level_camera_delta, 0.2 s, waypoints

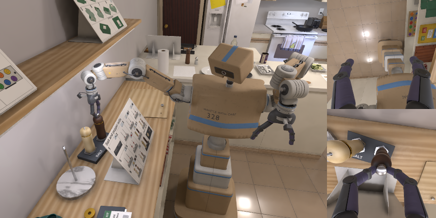R -392 685 956, 0 100 0, 7 0 100, 21, tips 0 -19 146, 0 19 147. L 454 559 607, 0 100 0, -98 0 21, 126, tips 0 75 146, 0 -74 147. Base. Camera 902, 0 56 83, 100 -1 0

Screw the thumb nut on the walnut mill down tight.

R500500500500500500483t500508497i500488496 L500500500 B500500500
